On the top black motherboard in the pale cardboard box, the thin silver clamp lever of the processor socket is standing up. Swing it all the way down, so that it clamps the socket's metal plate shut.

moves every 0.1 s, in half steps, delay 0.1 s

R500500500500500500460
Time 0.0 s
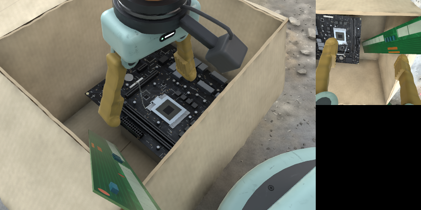C555 R502582317500600500422500438100e542503292

R499504504500494500460
R498508512500484500460
R497514522500474500460
R496520526500468500460
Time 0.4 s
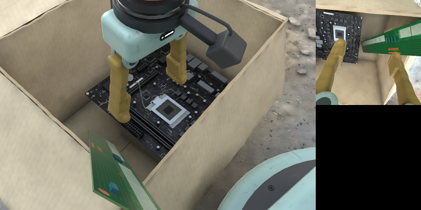C555 R502584320500600500429500430060e540504294

R496522530500464500460
R495524536502462502460
R494526540504460503469
R494528540504460503500
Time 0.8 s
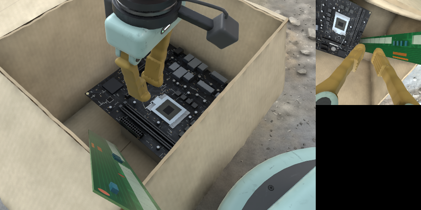C555 R500590328499600500454500411000e537508299

R494530540504462503500
R494530544506462503500
R494530544506462503500
R492530543508462503500
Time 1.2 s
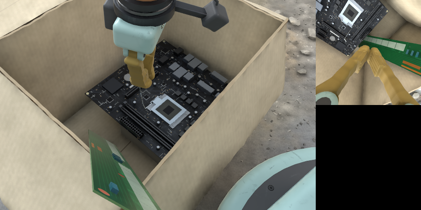C555 R499596337497600502481502402000e534513304

R492530543508462503500
R492530543508460503500
R494528542508460501500
R494526538508462501500
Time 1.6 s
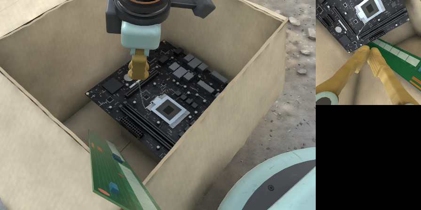C555 R497602345494600505506506400000e532519310

R495524536508462501500
R493522533510462501500
R494518527508466501500
R497516522506472501500
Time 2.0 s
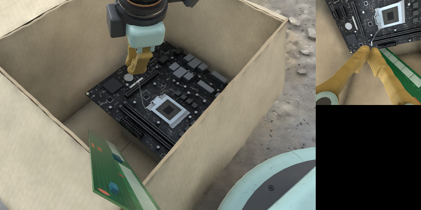C555 R496607352492599509533511406000e531524313

R498510516506482501500
R499504508
hold
hold
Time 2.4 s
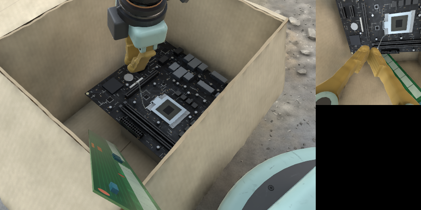C555 R496608354491599511540514410000e531525314

R498502500500498500500
R491510507500488498500
R486522514503478496500
R490536511503470496500
R500540500503464496500
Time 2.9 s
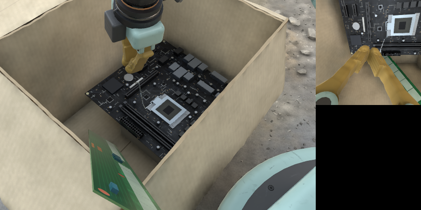C555 R494612355491599510551514415000e529531316

R516526484505462497500
R531510468505466497500
R536504461502478498500
R538508461500490500500
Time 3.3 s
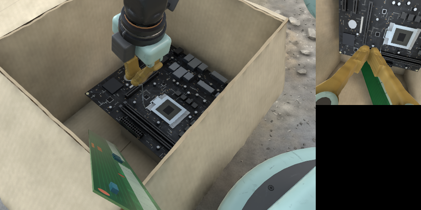C555 R498617351491599511571514431000e531526314

R538514463
R536522465
R533528468
R530532472
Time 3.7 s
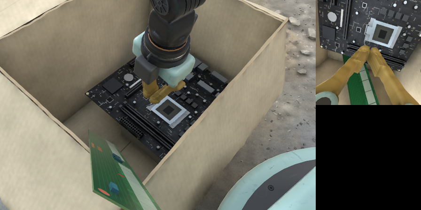C555 R506620344490599511572515432000e533522313

R524536477
R517536482
R510532489
R507526495
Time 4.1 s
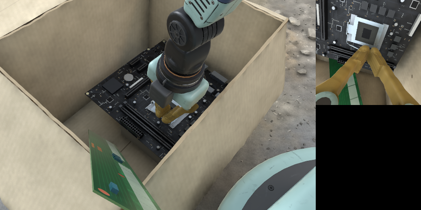C555 R510628339490599511572514432000e532525315

R502520498
R502520498
R502522498
R502524498
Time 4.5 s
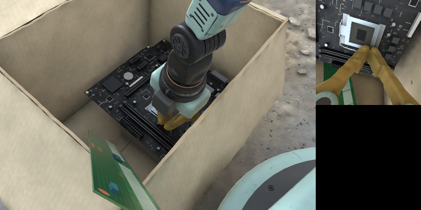C555 R511631339490599511572515432000e531527316

hold
hold
R502508498
R502492498
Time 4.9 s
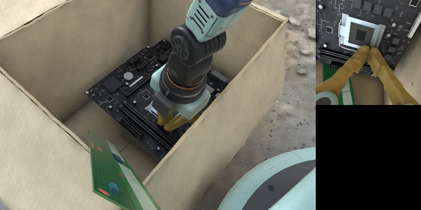C555 R511631339490599511572515432000e531527316

R500466500500500498500
R495440505500500498540
R490416511500500500540
R486400514500500500540
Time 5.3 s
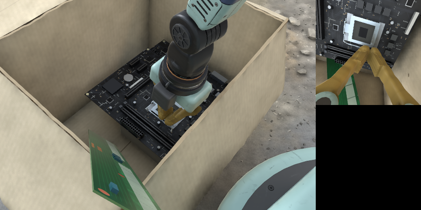C555 R510622339491599511572514432000e534519312

R484392516500500500540
R484398516500500500540
R486418512498500500540
R491440509498500500540
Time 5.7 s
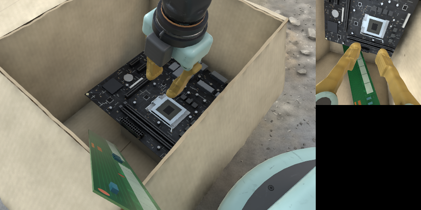C555 R507600342491599511572514432047e539510305

R495468505500500500540
R498488502500500500525
hold
hold
